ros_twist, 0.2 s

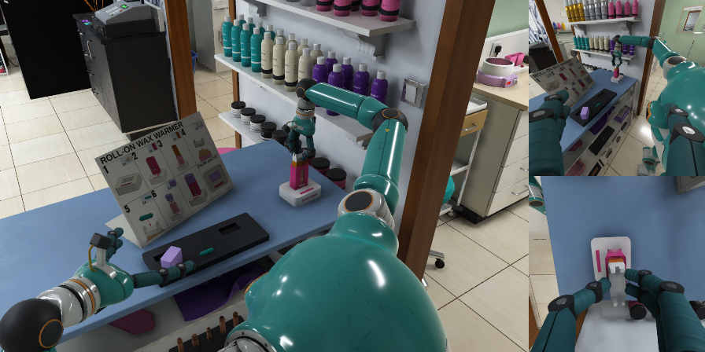R 443 -591 1023, 5 1 -100, 95 -30 4, 15, tips 0 -16 144, 12 17 146, -12 17 146. L 274 175 1243, 21 -94 -28, -98 -20 -6, 126, tips 0 75 145, 12 -74 147, -12 -74 147. Base. Camera -216 506 1752, 50 -68 -54, -81 -59 -1

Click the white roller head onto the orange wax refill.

right_twist: {linear: {x: 0.000, y: 0.000, z: -0.006}, angular: {x: 0.00, y: 0.00, z: 0.00}}
right_gripper: {position: 0.001}
right_thumb: {thumb_x: 0.000, thumb_y: 0.000, thumb_z: 0.000}
right_index: {index_x: 0.000, index_y: 0.000, index_z: 0.000}
right_middle: {middle_x: 0.000, middle_y: 0.000, middle_z: 0.000}
left_twist: {linear: {x: 0.000, y: 0.000, z: 0.000}, angular: {x: 0.00, y: 0.00, z: 0.00}}
left_gripper: {position: 0.126}
left_thumb: {thumb_x: 0.000, thumb_y: 0.000, thumb_z: 0.000}
left_index: {index_x: 0.000, index_y: 0.000, index_z: 0.000}
left_middle: {middle_x: 0.000, middle_y: 0.000, middle_z: 0.000}
cmd_vel: {linear: {x: 0.000, y: 0.000}, angular: {z: 0.00}}
